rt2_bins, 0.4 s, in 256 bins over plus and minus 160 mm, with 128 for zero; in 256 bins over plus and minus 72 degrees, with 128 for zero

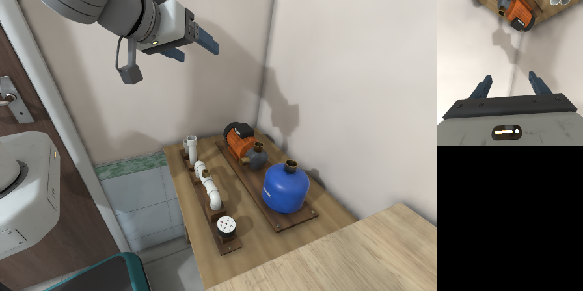R 518 -81 436, 84 30 -46, -45 85 -27, 81. Base. Camera 312 -488 514, 45 69 -57, 84 -54 1

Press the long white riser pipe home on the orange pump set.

0 128 153 83 91 151 168 93 128 128 128
